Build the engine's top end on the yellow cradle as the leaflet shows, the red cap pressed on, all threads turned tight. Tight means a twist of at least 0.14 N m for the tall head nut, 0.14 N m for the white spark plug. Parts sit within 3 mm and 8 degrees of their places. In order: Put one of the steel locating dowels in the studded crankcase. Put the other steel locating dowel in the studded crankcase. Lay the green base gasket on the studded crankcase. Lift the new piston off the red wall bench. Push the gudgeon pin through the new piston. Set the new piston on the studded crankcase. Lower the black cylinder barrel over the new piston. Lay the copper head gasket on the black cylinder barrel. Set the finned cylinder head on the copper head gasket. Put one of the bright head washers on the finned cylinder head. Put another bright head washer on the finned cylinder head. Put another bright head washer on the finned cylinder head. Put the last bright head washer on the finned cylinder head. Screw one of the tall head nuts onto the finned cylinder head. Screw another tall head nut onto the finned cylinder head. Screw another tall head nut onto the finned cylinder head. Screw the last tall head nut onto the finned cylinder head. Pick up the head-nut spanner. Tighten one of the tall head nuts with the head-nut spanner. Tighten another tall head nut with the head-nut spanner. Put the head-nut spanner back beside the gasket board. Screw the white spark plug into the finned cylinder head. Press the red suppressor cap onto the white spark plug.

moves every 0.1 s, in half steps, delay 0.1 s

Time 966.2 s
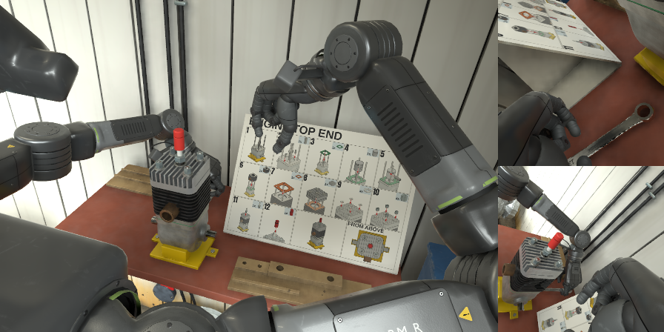C531 R514570389489598514439482577020t516522624i515571625m506543574r490540566l478539559e569570311 L480652459503600508404500528013t517473606i517433608m506457574r490460566l479461560e407593407

hold
L497498497
hold
hold
L497504499
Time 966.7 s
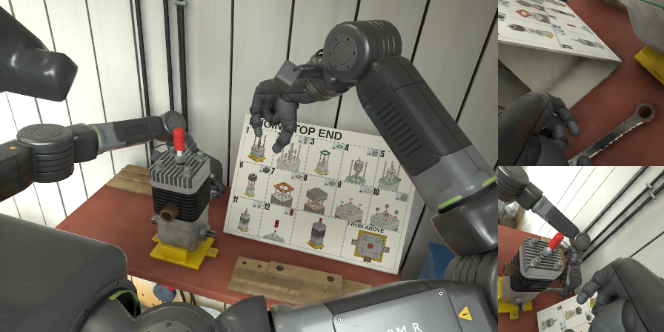C531 R513570389489598514439482577020t516522624i515571625m506543574r490540566l478539559e569570311 L480653459503600508404500528013t517473606i517433608m506457574r490460566l479461560e407593407

L497514499500502500500
L499524496
L499526496
L497520499
L497512499
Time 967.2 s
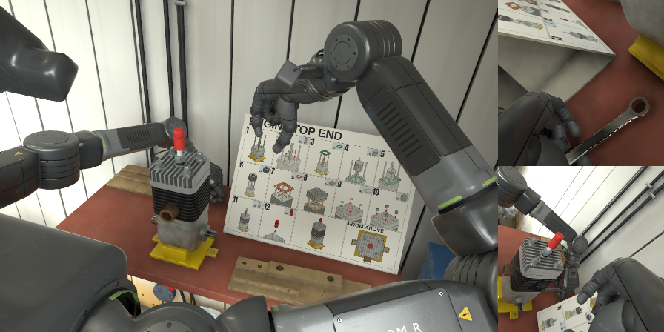C531 R513570389489598514439482577020t516522624i515571625m506543574r490540566l478539559e569570311 L480659459503600508404500529013t517473606i517433608m506457574r490460566l479461560e411597405

hold
hold
hold
Lt500495500i500505500
hold
R497498499 Lt501496500
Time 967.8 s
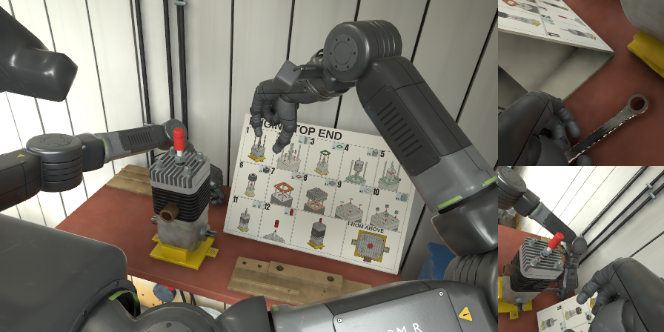C531 R513570389489598514439482577020t516522624i515571625m506543574r490540566l478539559e569570311 L480659459503600508404501529010t517471606i518435607m506457574r490460566l479461560e411597405

L495500498t501498500i501504501
Li500504501
Lt500498500i500504501
Lt499497500i500505500
Lt500497500i501505500
Lt500501500i500501500
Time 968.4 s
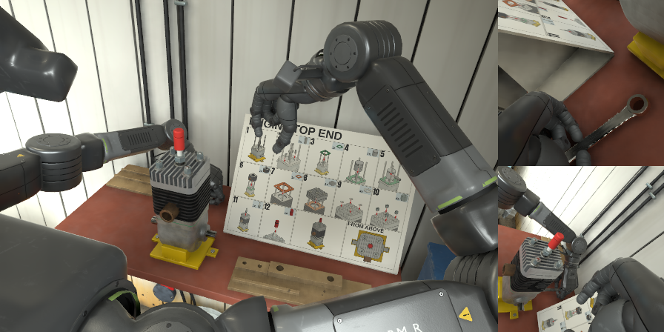C531 R513570389489598514439482577020t516522624i515571625m506543574r490540566l478539559e569570311 L480659459503600508404501529002t517466607i518442608m506457574r490460566l479461560e411597405

Lt501498498i501502498m500500499r500500498l500500499
Li500503498m500500497r500500497l500500497
Lt500496498l501500497
Lt500497499m500500497r500500497
Lm500500497r500500497l501499498
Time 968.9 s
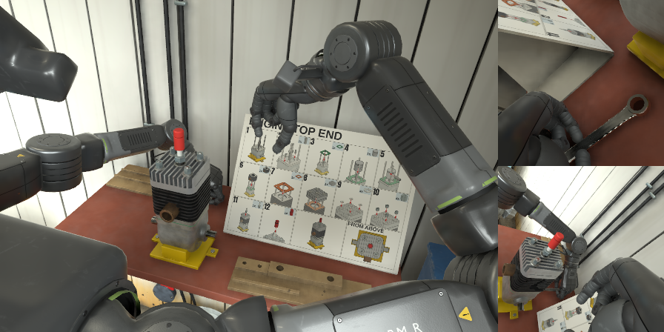C531 R513570389489598514439482577020t516522624i515571625m506543574r490540566l478539559e569570311 L480659459503600508404501529002t518466606i518442607m506456572r490460564l479461557e411597405

Lm500500497l500500498
Lm500500497r500499497l500500498
hold
Lm500499498l500499498
hold
Lr499499499
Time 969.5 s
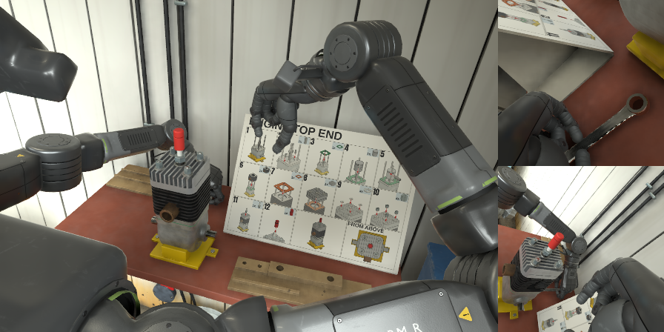C531 R513570389489598514439482577020t516522624i515571625m506543574r490540566l478539559e569570311 L480659459503600508404501529002t518466606i518442607m506456566r490459559l479460553e411597405

L497498499
L497494499
L497490499
L497486497
L497484497t501496498i501505498m500500499
L497480497e493482505
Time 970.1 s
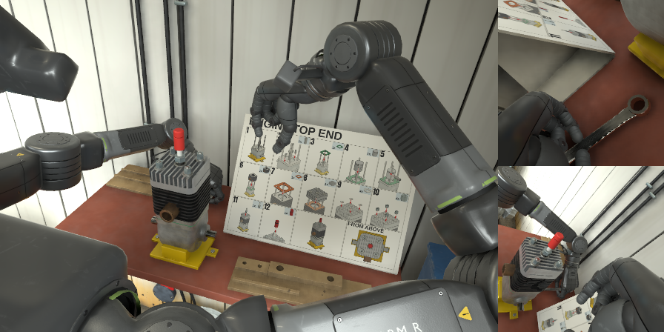C531 R514570389489598514439482577020t516522624i515571625m506543574r490540566l478539559e569570311 L480658459503600508404500529002t518466606i518442608m506455566r490458559l478459553e410596405

L497472497m500500498r500499498l500499499e494478506
L497470499
L497476497
L497486497
Lt500495498m500500499r500499499l500500499
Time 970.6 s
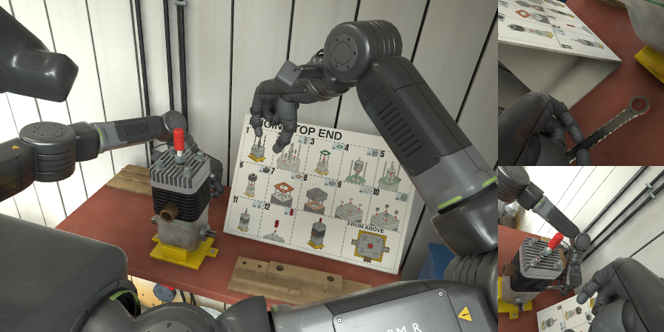C531 R513570389489598514439482577020t516522624i515571625m506543574r490540566l478539559e569570311 L480653459503600508404500529002t518466606i519443607m506455564r490458557l478458552e408592407

hold
hold
L489496498502504499500
L478496497502508499500
L460494499500514500500
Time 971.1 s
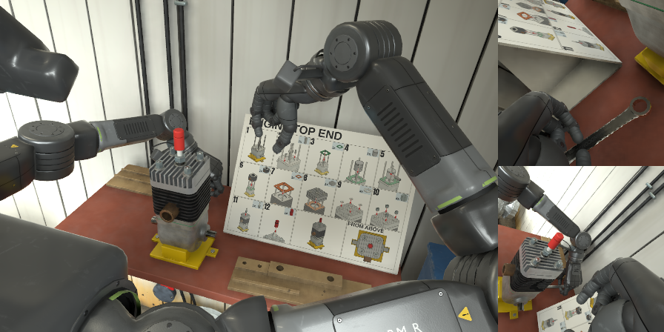C531 R514570389489598514439482577020t516522624i515571625m506543574r490540566l478539559e569570311 L480652459503600508405500530002t518466606i519443608m506455563r490457556l478458551e407592407

L444494498498522501500
L434494498500526500500
L427496498500528500500
L425496498500528500500
L427496498500528500500
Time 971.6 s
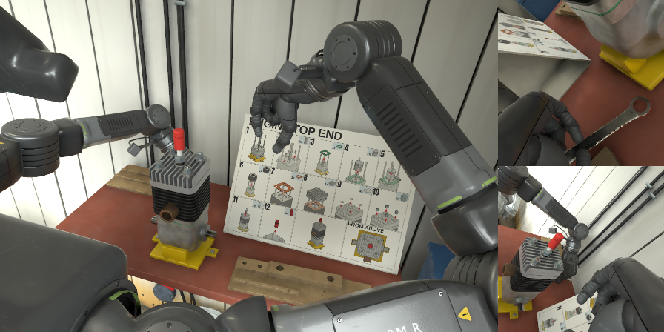C531 R513570389489598514439482577020t516522624i515571625m506543574r490540566l478539559e569570311 L464651459505600508413500550002t518466606i519443608m506455563r490457556l478458551e396592410

L428496495500528500500
L428496493498528501500e478494503
L426498494498530501500
L428496493500530500500
L427500491500528500500
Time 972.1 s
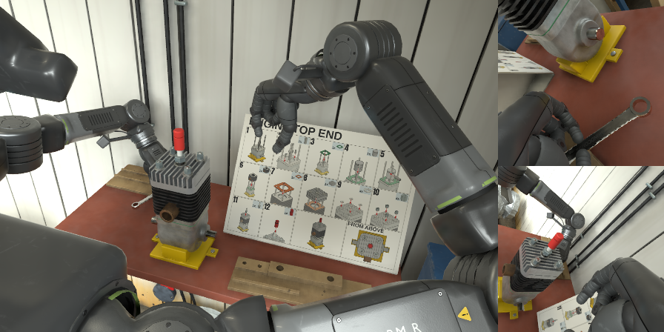C531 R513570389489598514439482577020t516522624i515571625m506543574r490540566l478539559e569570311 L445651458507600506429500571002t518466606i519443608m506455563r490457556l478458551e388591411

L427500491500528500500
L428500493498528501500
L434500493498528501500
L451510494501520502500
L471520495501512502500
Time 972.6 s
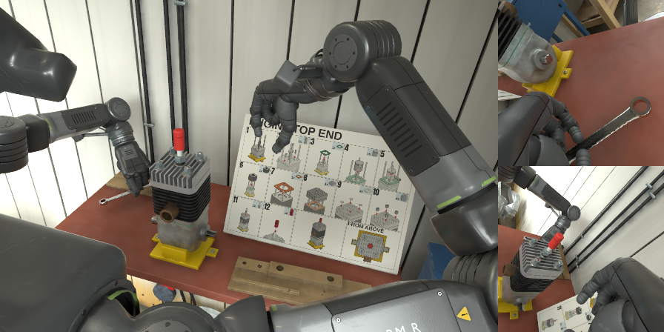C531 R513570389489598514439482577020t516522624i515571625m506543574r490540566l478539559e569570311 L428652457508600504449501586002t518466606i519443608m506455563r490457556l478458551e381592411

L486524496
L495520498
L499516498
L499512498
L499506498
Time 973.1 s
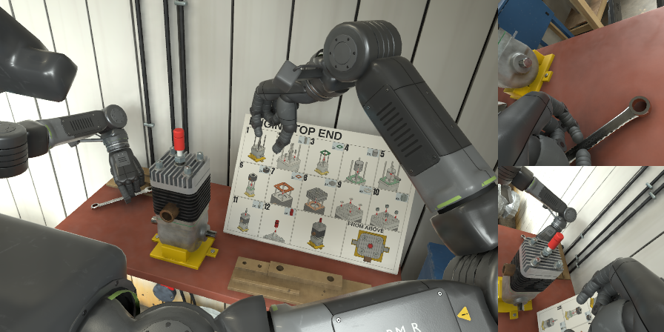C531 R513570389489598514439482577020t516522624i515571625m506543574r490540566l478539559e569570311 L425658457508600504452500588002t518466606i519443608m506455563r490457556l478458551e383595410

hold
Lt500497499i501504498m500500501r500501501l501500501
hold
Li500503499
Lt500499500i500501500r500499500l500500499
Lt500501500i500499500m500500499r500499499
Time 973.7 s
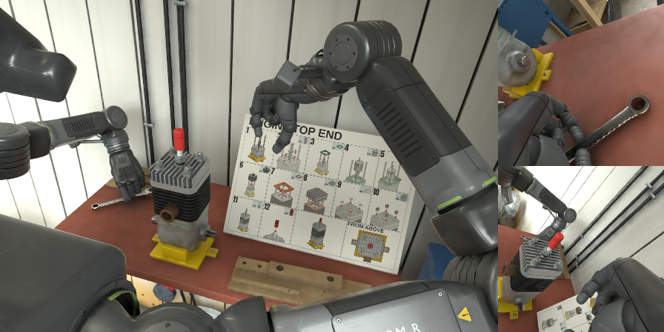C531 R513570389489598514439482577020t516522624i515571625m506543574r490540566l478539559e569570311 L425658457508600504452500588002t518466606i519442608m506455564r490458557l478459552e383595410

Lt500502500i500499500
Lt500503501i500498500
Lt500503501i500497500
Lt500506502i499493500m500500502r500501501l500501501
Lt500505500i499493500m500501506r500502503l500501503
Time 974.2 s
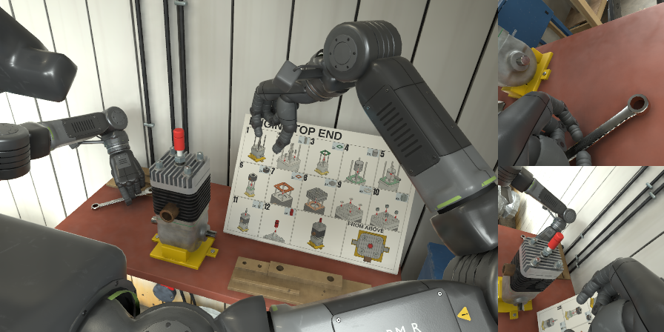C531 R513570389489598514439482577020t516522624i515571625m506543574r490540566l478539559e569570311 L425658457508600504452500588006t518469606i519440608m506455563r490457556l478459551e383595410

L497498497t499503500m500502507r500503505
Lm500501507r500501506l501501505
Lm500500505r500501504
L499490498r500500504
L499480498m500499502r500500502l500500502
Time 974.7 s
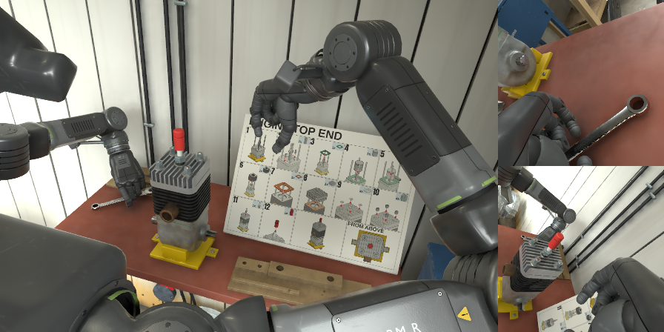C531 R513570389489598514439482577020t516522624i515571625m506543574r490540566l478539559e569570311 L425658456508600504452500588013t517473607i518433608m506457572r490459563l478460556e383595410

L499474498500492500500r500500502e484482501
L497474497500482500500m500500501l500500502e469480502
L497482497497472499500r500500501e460486499
L497488497497466499500e455494499
L497494499498464501500
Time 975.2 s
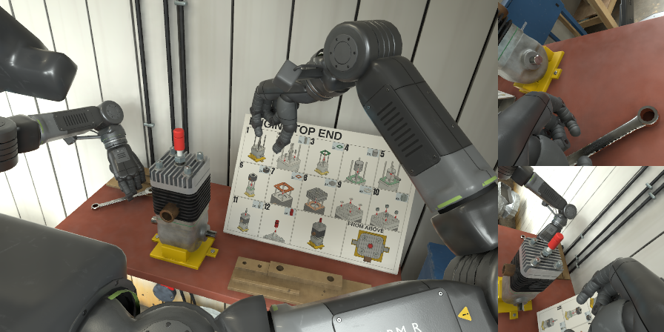C531 R513570389489598514439482577020t516522624i515571625m506543574r490540566l478539559e569570311 L425653456507600504442500582014t517473607i518433608m506457574r490460566l478461559e376591410

L500492500498462501500
L499494498498462501500
L499494496497462499500
L497494499497462499500
L497496499498460501500
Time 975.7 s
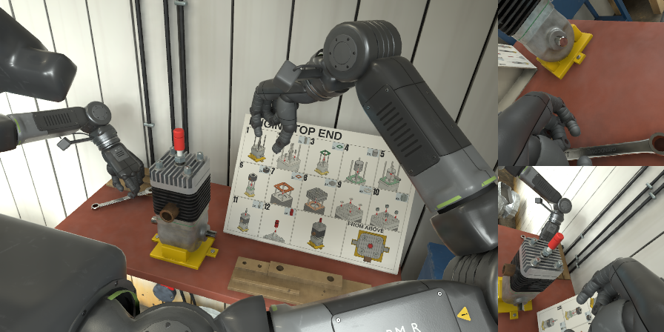C531 R513570389489598514439482577020t516522624i515571625m506543574r490540566l478539559e569570311 L425652456505600504416502555014t517473607i518433608m506457574r490460566l478460559e362591408

L499496498498460501500e463488490
L499494498498462501500
L499494498498462501500
L499496498500460500500
L499496498499460498500
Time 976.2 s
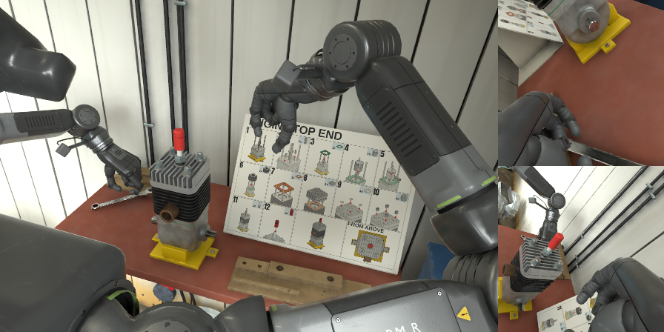C531 R513570389489598514439482577020t516522624i515571625m506543574r490540566l478539559e569570311 L425652456502600503403501526014t517473607i518433608m506457574r490460566l478460559e354588406

L499496498497460499500
L499496498497460499500e478480491
L497496499498462501500
L497496499498462501500
L499498498497460499500
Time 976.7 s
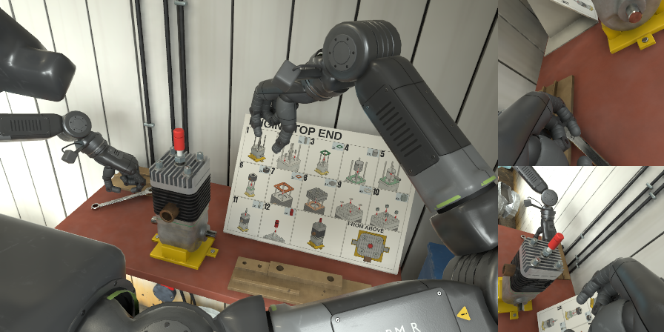C531 R513570389489598514439482577020t516522624i515571625m506543574r490540566l478539559e569570311 L425651456501600502401501486014t517473607i518433608m506457574r490460566l478460559e346583402

L499498498497460499500
L499498498497460499500e494468496
L499496498497460499500
L499498498497460499500
L499498498499460498500e504474499
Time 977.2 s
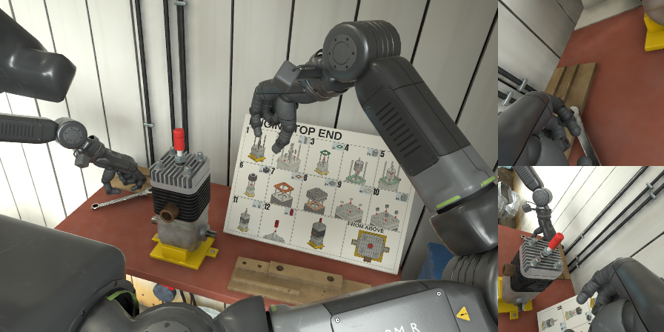C531 R513570389489598514439483577020t516522624i515571625m506543574r490540566l478539559e569570311 L425651456502600500412502452014t517473607i518433608m506457574r490460566l478460559e345575401

L499498498499460498500e502486499
L499498498497460499500e497500499
L497500499497460499500
L497498499499460498500
L499498498499460498500
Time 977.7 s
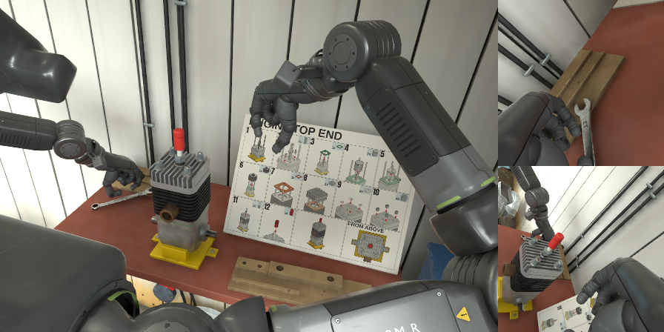C531 R513570389489598514439483577020t516522624i515571625m506543574r490540566l478539559e569570311 L425652456503600500432502426014t517473607i518433608m506457574r490460566l478460559e344574401

L499498498499460496500
L499500498499460496500
L497500499499460498500
L499500498499460498500
L499500498499460496500
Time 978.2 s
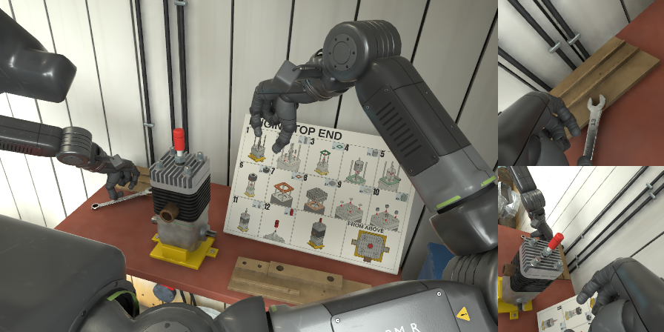C531 R513570389489598514439483577020t516522624i515571625m506543574r490540566l478539559e569570311 L425652456505600501466502406014t517473607i518433608m506457574r490460566l478460559e346576402

L499500498499460496500
L497500499499460498500
L499500498499460498500e527498512
L499502496499460498500
L497500499499460498500
